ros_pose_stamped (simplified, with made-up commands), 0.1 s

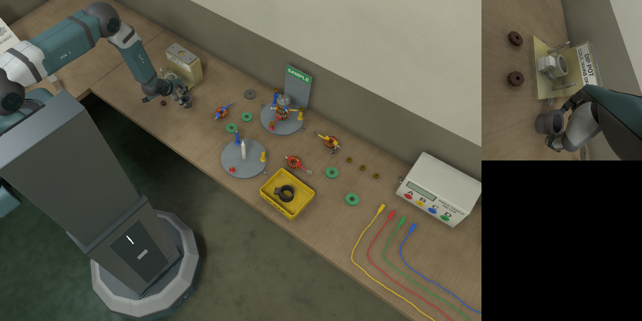R 120 -555 46, -35 -26 -90, 60 -80 0, 29, tips 15 16 124, 16 76 125, 6 44 71. Base. Camera -831 28 1279, 39 -35 -85, -73 -68 -5
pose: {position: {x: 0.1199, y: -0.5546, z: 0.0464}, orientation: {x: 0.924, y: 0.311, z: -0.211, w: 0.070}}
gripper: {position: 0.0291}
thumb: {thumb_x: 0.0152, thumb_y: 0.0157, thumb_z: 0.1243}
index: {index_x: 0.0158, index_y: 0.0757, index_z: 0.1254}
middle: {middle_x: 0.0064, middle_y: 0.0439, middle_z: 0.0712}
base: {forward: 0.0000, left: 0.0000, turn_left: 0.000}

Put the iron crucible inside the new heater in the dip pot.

pose: {position: {x: 0.1199, y: -0.5547, z: 0.0465}, orientation: {x: 0.924, y: 0.312, z: -0.210, w: 0.071}}
gripper: {position: 0.0143}
thumb: {thumb_x: 0.0162, thumb_y: 0.0367, thumb_z: 0.1202}
index: {index_x: 0.0176, index_y: 0.0561, index_z: 0.1214}
middle: {middle_x: 0.0064, middle_y: 0.0439, middle_z: 0.0676}
